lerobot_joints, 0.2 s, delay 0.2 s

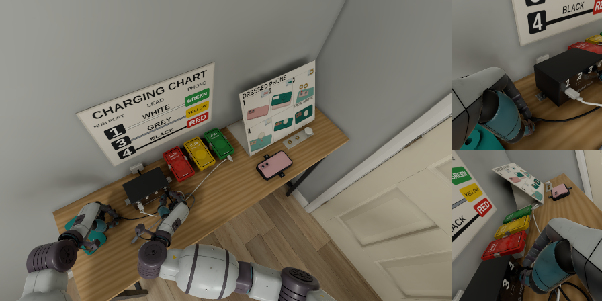R joints 45 4 -50 77 -37 -97 158, 806 -39 48, 85 -8 -51, -12 -99 -4, 0, tips 21 46 152, 24 73 155, 9 56 78. L joints 60 35 -54 70 73 -44 9, 846 164 21, -5 -38 -92, -96 27 -6, 0, tips 22 -45 153, 24 -69 155, 9 -56 78. Torso joints 549. Base. Camera 476 12 926, 38 -35 -86, -56 -83 9
{"right_j1.pos": 45.1, "right_j2.pos": 3.9, "right_j3.pos": -49.6, "right_j4.pos": 77.0, "right_j5.pos": -37.0, "right_j6.pos": -96.6, "right_j7.pos": 157.6, "right_grip.pos": 0, "right_thumb_x.pos": 20.9, "right_thumb_y.pos": 45.9, "right_thumb_z.pos": 152.4, "right_index_x.pos": 23.9, "right_index_y.pos": 73.3, "right_index_z.pos": 154.7, "right_middle_x.pos": 8.8, "right_middle_y.pos": 55.6, "right_middle_z.pos": 78.5, "left_j1.pos": 60.0, "left_j2.pos": 34.6, "left_j3.pos": -53.8, "left_j4.pos": 69.6, "left_j5.pos": 72.5, "left_j6.pos": -43.7, "left_j7.pos": 9.1, "left_grip.pos": 0, "left_thumb_x.pos": 21.6, "left_thumb_y.pos": -44.9, "left_thumb_z.pos": 152.9, "left_index_x.pos": 24.4, "left_index_y.pos": -69.4, "left_index_z.pos": 154.6, "left_middle_x.pos": 8.9, "left_middle_y.pos": -55.6, "left_middle_z.pos": 78.3, "t1.pos": 549.1, "forward.pos": 0.0, "left.pos": 0.0, "turn_left.pos": 0.0}

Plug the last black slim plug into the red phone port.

{"right_j1.pos": 45.4, "right_j2.pos": 3.4, "right_j3.pos": -49.6, "right_j4.pos": 75.4, "right_j5.pos": -37.7, "right_j6.pos": -95.9, "right_j7.pos": 159.0, "right_grip.pos": 0, "right_thumb_x.pos": 24.9, "right_thumb_y.pos": 58.9, "right_thumb_z.pos": 148.4, "right_index_x.pos": 26.0, "right_index_y.pos": 58.3, "right_index_z.pos": 149.7, "right_middle_x.pos": 8.8, "right_middle_y.pos": 55.6, "right_middle_z.pos": 78.4, "left_j1.pos": 60.0, "left_j2.pos": 34.4, "left_j3.pos": -53.8, "left_j4.pos": 69.2, "left_j5.pos": 72.7, "left_j6.pos": -43.6, "left_j7.pos": 8.8, "left_grip.pos": 0, "left_thumb_x.pos": 22.6, "left_thumb_y.pos": -47.9, "left_thumb_z.pos": 151.9, "left_index_x.pos": 25.5, "left_index_y.pos": -65.4, "left_index_z.pos": 153.6, "left_middle_x.pos": 8.9, "left_middle_y.pos": -54.5, "left_middle_z.pos": 82.7, "t1.pos": 549.0, "forward.pos": 0.0, "left.pos": 0.1, "turn_left.pos": 0.0}
